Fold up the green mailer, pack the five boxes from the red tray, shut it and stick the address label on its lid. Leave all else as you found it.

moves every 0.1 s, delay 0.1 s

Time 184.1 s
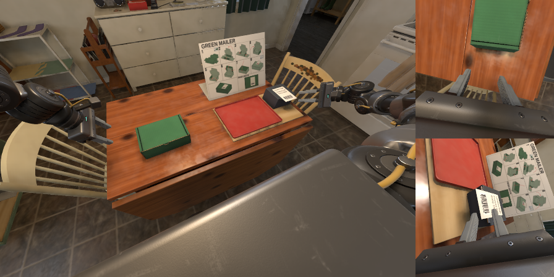C555 R620617399423545546480415549030e638558311 L405608330515595529534523409059e363524260 E476555

hold
hold
R492502502500499500500
R485504503
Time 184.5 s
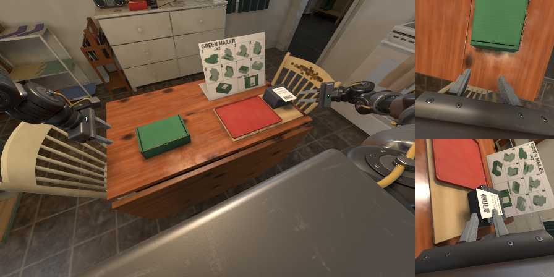C555 R620617399423545546480415549030e638558311 L405608330515595529534523409059e363524260 E476555

R484506505500499500500
R487506506
R490506505
R493504504
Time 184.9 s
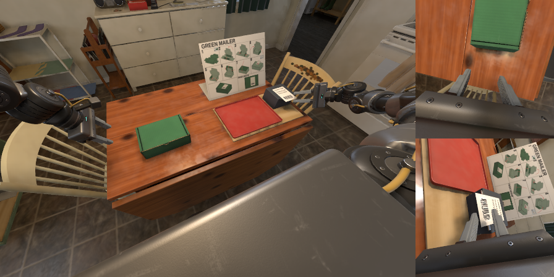C555 R614620401423545545479415549030e637558313 L405608330515595529534523409059e363524260 E476555

hold
hold
hold
hold
R500500500500500500470 L500500500500500500460
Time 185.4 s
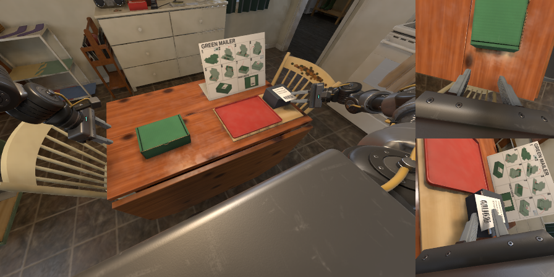C555 R612620402423545545479415549030e636559314 L405608330515595529534523409059e363524260 E476555

L500500500500500500460
L500500500500500500460
hold
L500500500500500500460
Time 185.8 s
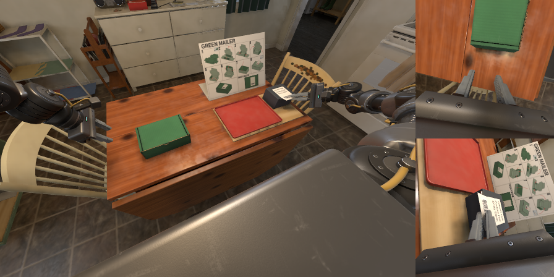C555 R612618403422543546480414547000e637559314 L405608330515594529534523409029e363524261 E476555

L500501501500500500471
L501500501
hold
hold
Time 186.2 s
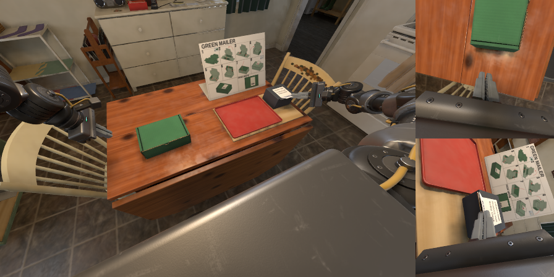C555 R612618403422543547480414546000e637559313 L405608330515594529534523409000e363524260 E476555

hold
R500507498
R500504498
R500500499
R500494499
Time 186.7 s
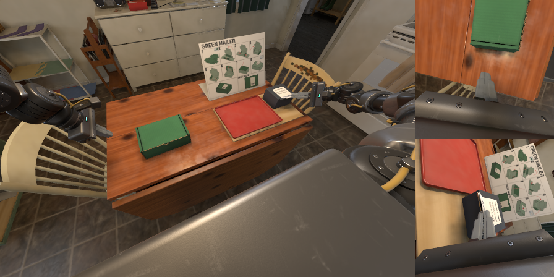C555 R612618403423543546480414547000e637558313 L405608330515595529534523409000e363524260 E476555

R500488501e507491492
R499483502e505494492
R499481503
R498476505
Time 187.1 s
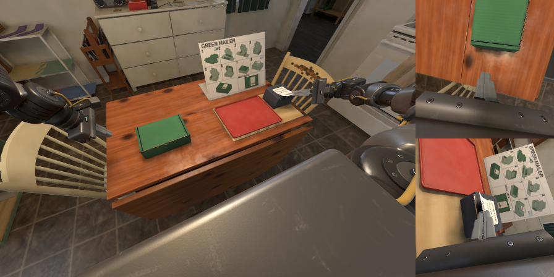C555 R612613403423544545479415548000e639555310 L405607330515594529534523409000e363524260 E476555

R495473503
R479468495
R461466487
R447476482499499499500
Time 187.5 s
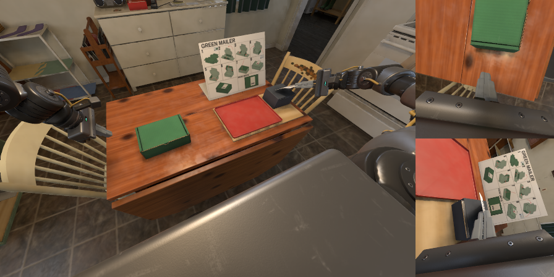C555 R606601403423544545480415548000e642553304 L405608330515595529534523409000e363524260 E476555

R440488481
R437498482498499499500
R436500482
R435501481
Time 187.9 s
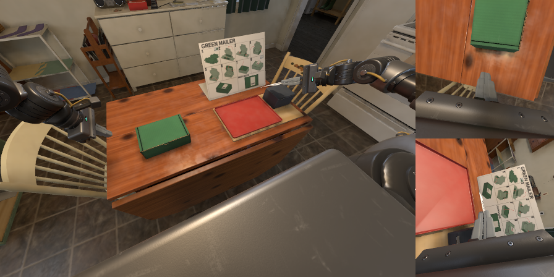C555 R581596395423546544477416549000e644554300 L405608330515595529534523409000e363524260 E476555

R435500481499500500500
R434500481
R435500482498500500500
R434501482
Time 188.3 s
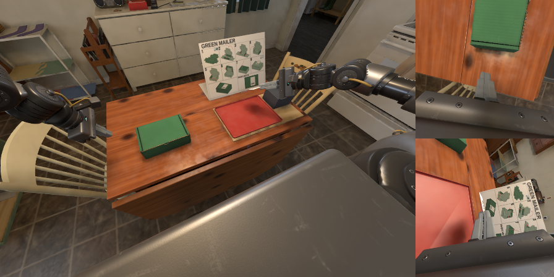C555 R553596388423547543477417550000e641552307 L405607330515595529534523409000e363524260 E476555

R435501482
R435500481499499500500e475490537 Le500499500
R436500481e470488540
R437500480499500500500e464490542
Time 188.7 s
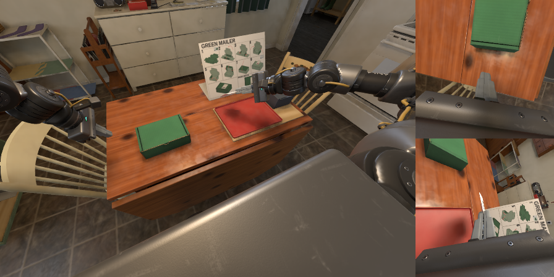C555 R526596380423548542476418552000e630548322 L405608330515595529534523409000e363524260 E476555

R437503477e458493543 L501500501
R438504475499500500500e453493542 L509500510497499499500
R438506472e447494541 L518500519494498498500
R440507472499499499500e440494539 L524501524492497498500
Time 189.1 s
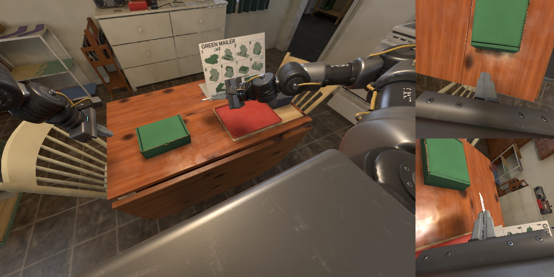C555 R500598371424549541476419553000e611545340 L408608333516595527535520409000e368524266 E476555

R440506472e434495536 L525501525492497498500
R440506471499500500500e429496531 L523501524492498498500
R439506471499500500500e424494525 L522500523493498498500
R440506472 L522500523493498499500
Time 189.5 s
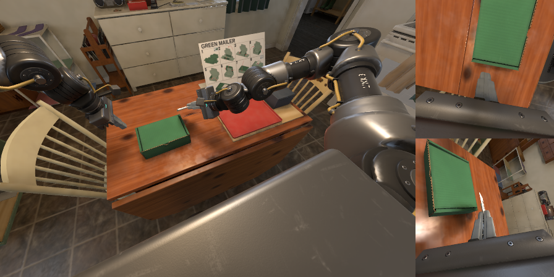C555 R474601358424550540476420554000e581543353 L418608343518597516539508408000e381524279 E476555

R443505473499499499500 L523500523493498499500
R465503482 L515500514496498499500
R487500493500500500500 L506500505
hold
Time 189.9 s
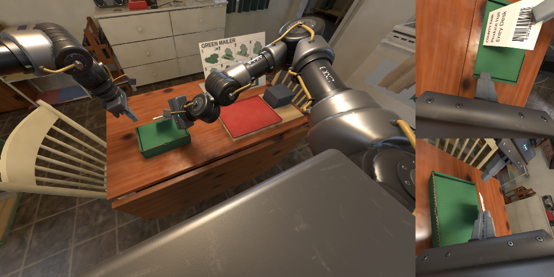C555 R455602349424551539474420555000e560541356 L425608350519598509542500409000e391525287 E476555

hold
hold
hold
R500501500 L499500500
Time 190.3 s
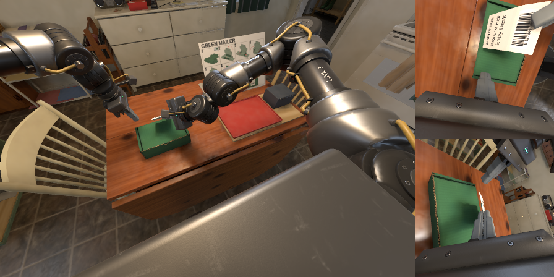C555 R455602350424551540475420555000e560541356 L425608350519598509542500409000e391525287 E476555

R501501500 L499499499
hold
hold
hold
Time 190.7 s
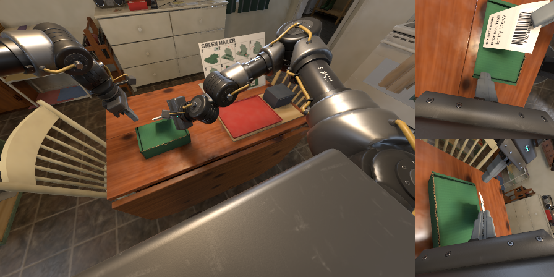C555 R455602350424551540475420555000e560542356 L425608350519598509542500409000e390525287 E476555

R499509500 L507502504499500500500
R499518500e502519500 L516505509
R503522496e502522502 L526509514499500501500
R506521491 L531511517499500502500
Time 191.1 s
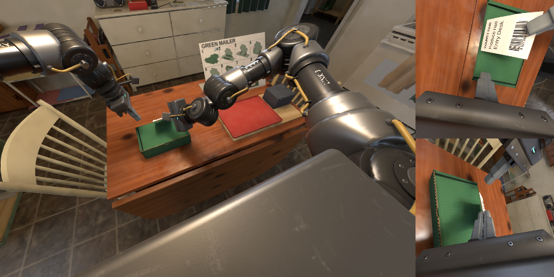C555 R455608350424551539475420555000e561548357 L429609353519598508542499409000e397526291 E476555

R507520487 L534514516499500503500
R506520488 L532515514499500504500
R504519491 L527516512498500505500
R503517494 L523517510498500505500
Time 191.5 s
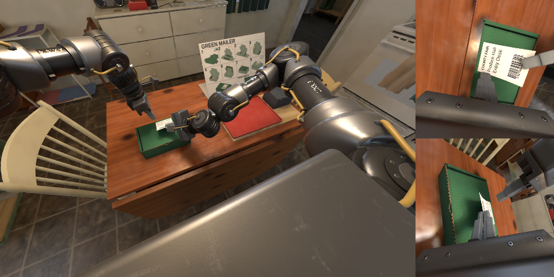C555 R457617345424551539475420555000e563560356 L442616359514599506542499409000e414532299 E476555

R502513496 L516517507499500504500
R501510496 L509517504
R500505497 L503515502500500501500
L500512500
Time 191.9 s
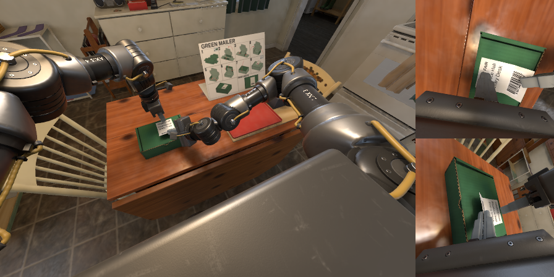C555 R458622343424551540475420555000e564566355 L448623362510599504542499409000e423537301 E476555

L500509499
R500500499 L500507500
L500506500
hold
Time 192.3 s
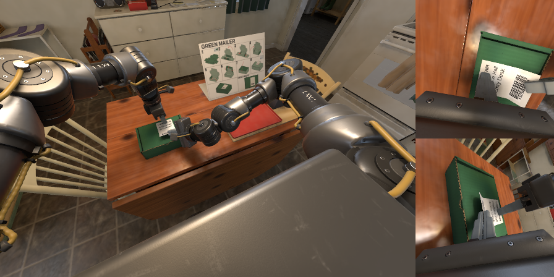C555 R458622344424551540475420554000e564566356 L448625362509599504542500409000e423539302 E476555

hold
R500501499499499500514
hold
hold
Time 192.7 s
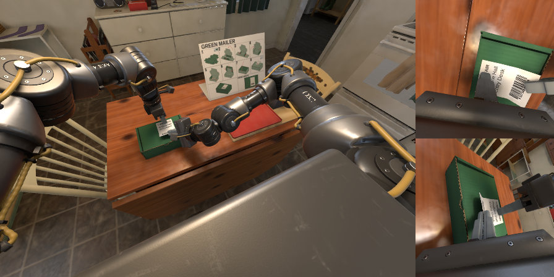C555 R458622344424551540475420554000e564566356 L448625362509599504542500409000e423538302 E476555

hold
hold
hold
R505499499
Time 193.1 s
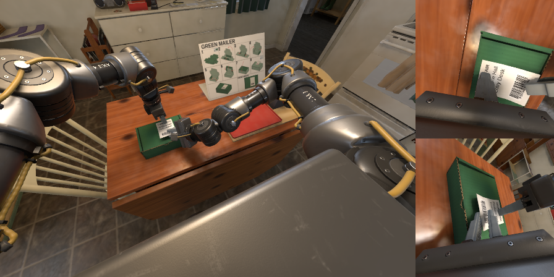C555 R458622343423551539475420555014e564566356 L448625362509599504542500409000e423539302 E476555

R513497494e511497500
R519494498 Le501500500
R519492510
R517495518
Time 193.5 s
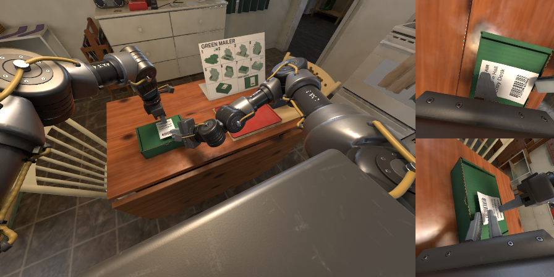C555 R464620342423551539475420555014e571563355 L448625362509599504542500409000e423537302 E476555

R514503519
R509510515
R503514508
R500515503
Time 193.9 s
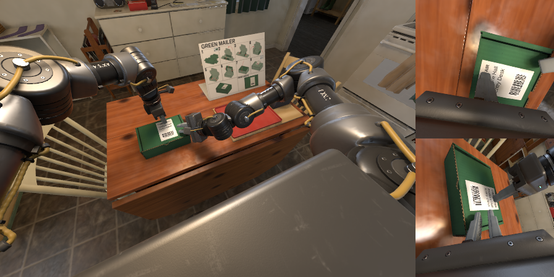C555 R469621349423551539474420555014e578566354 L448625362509599504542500409000e423537302 E476555

R500514500 L500505500
R500514500 L501505498
R500513501 L503505494498500499500
L506505488
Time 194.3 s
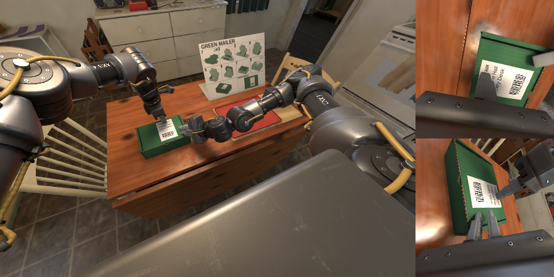C555 R469624349422549539476419554011e580570353 L448625362509599505542501409000e422537302 E476555

L509505482496500498500
L510505479496500498500
L512505476495501498500
L512505474495501497500
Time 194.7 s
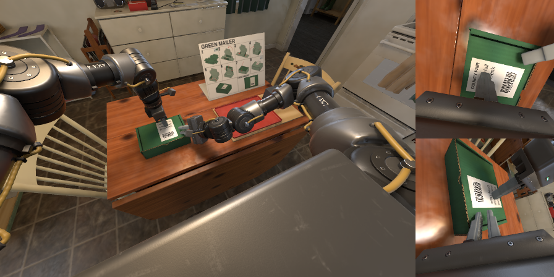C555 R469624349422549539476419554011e580570353 L451625356510599502542498409000e418536301 E476555

L512505474495500497500
L511505475495500498500
L511505477495500498500
L509505482495500498500
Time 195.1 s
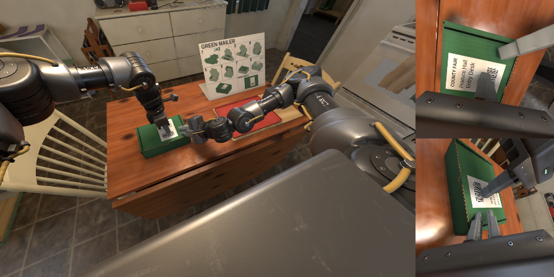C555 R469624349422549539476419554011e580570353 L456626346512599498541493409000e413536300 E476555

L507505486
L505503489496501498500
L503499493
R500502501 L502491496
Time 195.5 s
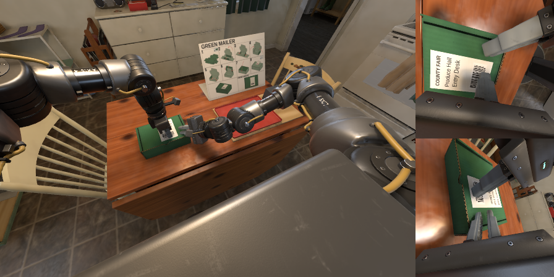C555 R469624349422549539476419554011e580570353 L458626341514599494541489409000e412536300 E476555

R501485501e494473506 L500480500500499500500e498482496
R501478501 L500479501501499500500
R501483500 L500487500
R501495499
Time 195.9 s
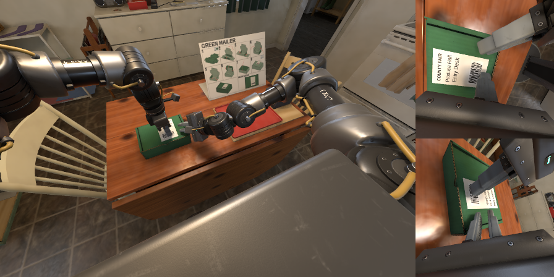C555 R469618349423551539475420555014e579560354 L459619340514599494541489410000e412530298 E476555

hold
hold
hold
L500500499
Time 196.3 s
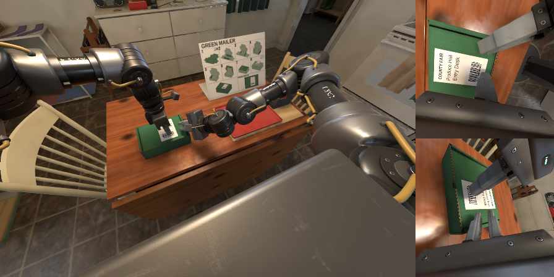C555 R470617349423551539475420555014e579560354 L459619340514599494541489410000e412530298 E476555

R499499499 L501500499
R499500499 L501500499
R499500499
hold
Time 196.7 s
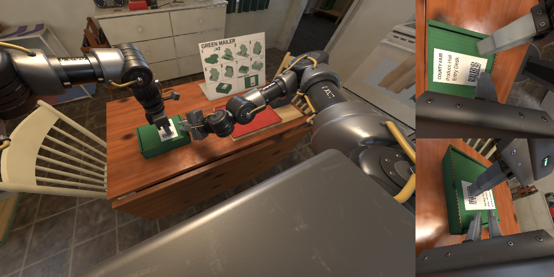C555 R469617349423551539475420555014e578560354 L459619340514599494541489410000e412530298 E476555

hold
R516487509500500500540 L478486491502500501540
R533475518500501500540 L456473482505500501540
R543471523501501500540 L444468476506500501540
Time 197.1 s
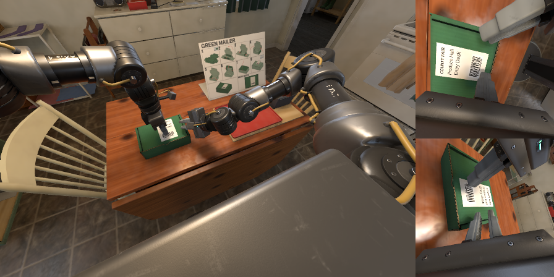C555 R476612352423551539475420555029e586555351 L450613336513599498542492409013e402526292 E476555

R544476522500500500530e554477478 L443472473506500501540e444478462
R546480525e554481473 L442479472506500501532e447481458
R544483525e547487473 L442484471506500502500
R528490516 L441486470506500502500
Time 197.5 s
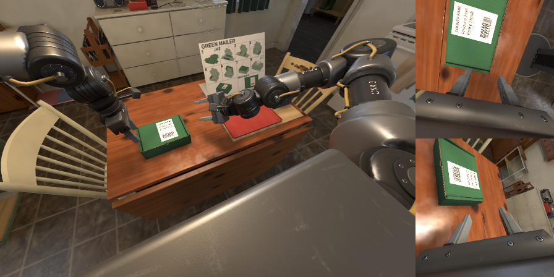C555 R494603362423551539475420555059e609547341 L426604325511599507542502409060e379518275 E476555

L445486472505499502500
L465491482503499501500
L487498494
R501501501
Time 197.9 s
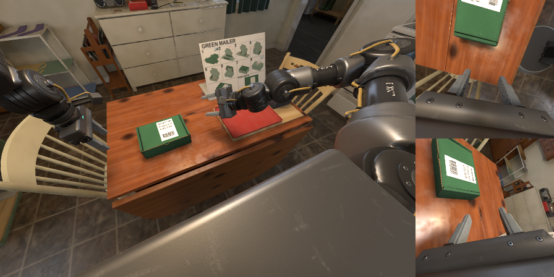C555 R497602364423551539475420555059e612546340 L411600317510599513542508410060e368517262 E476555

hold
hold
hold
L499500499
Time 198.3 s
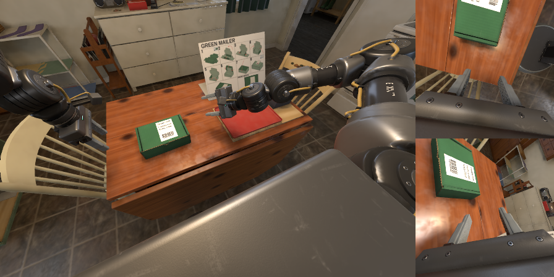C555 R497602364423551539475420555059e611546340 L411600317509599512542507410060e367517262 E476555

R499500500 L499500500
hold
hold
hold
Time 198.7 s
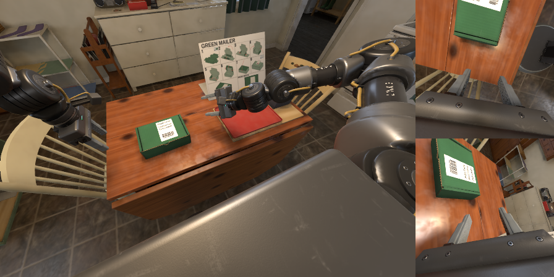C555 R497602364423551539475420555059e611546340 L411600317509599512542507410060e367517262 E476555

hold
hold
hold
hold
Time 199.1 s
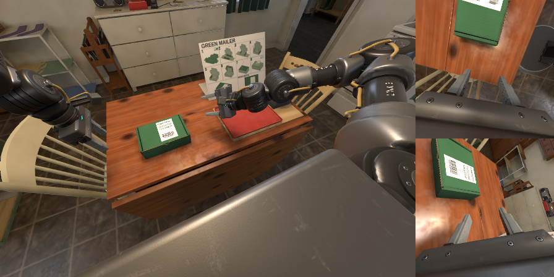C555 R497602364423551539475420555059e611546340 L411600317509599512542507410060e367517262 E476555

hold
hold
hold
hold
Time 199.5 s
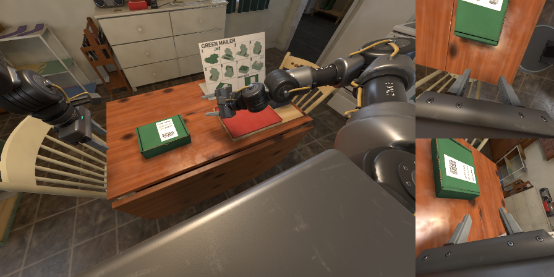C555 R497602364423551539475420555059e611546340 L411600317509599512542507410060e367517262 E476555

done
